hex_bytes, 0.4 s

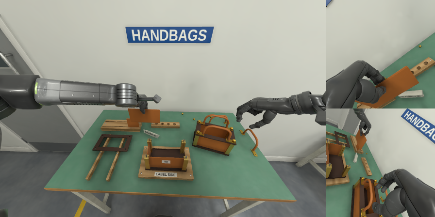R 329 307 309, -12 98 13, -66 -18 73, 31, tips 15 23 125, 24 70 126, 6 69 125, -10 40 66, -21 39 59. L -102 364 448, 1 99 17, -5 17 -98, 0, tips 15 -41 123, 24 -52 125, 6 -52 125, -10 -43 56, -22 -41 51. Base. Camera 1408, 0 61 79, 100 0 0

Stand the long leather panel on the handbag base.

7FD7FC801800800800AC3800800800800800800800800800800800800800800800B8FAAA73F800800800FFF800800800800800800800800800800800800800800800800800800
